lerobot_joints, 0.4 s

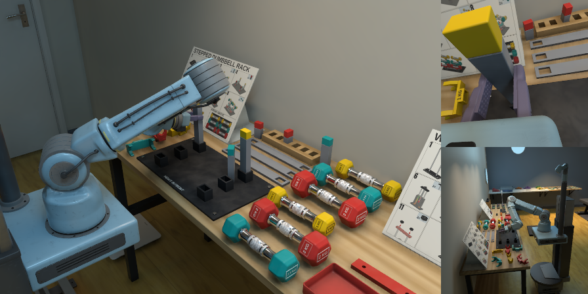R joints 23 65 64 136 60 -116 167, 567 150 146, 97 1 -24, 1 -100 0, 29. Torso joints 511. Base. Camera -183 -962 745, 53 70 -47, 79 -61 -2
{"j1.pos": 23.1, "j2.pos": 64.6, "j3.pos": 63.7, "j4.pos": 135.8, "j5.pos": 59.9, "j6.pos": -115.8, "j7.pos": 167.4, "grip.pos": 41, "t1.pos": 510.6, "forward.pos": 0.0, "left.pos": 0.0, "turn_left.pos": 0.0}

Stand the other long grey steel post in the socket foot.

{"j1.pos": 23.5, "j2.pos": 66.5, "j3.pos": 64.7, "j4.pos": 135.7, "j5.pos": 59.7, "j6.pos": -117.3, "j7.pos": 166.6, "grip.pos": 1, "t1.pos": 509.8, "forward.pos": 0.0, "left.pos": 0.0, "turn_left.pos": 0.0}
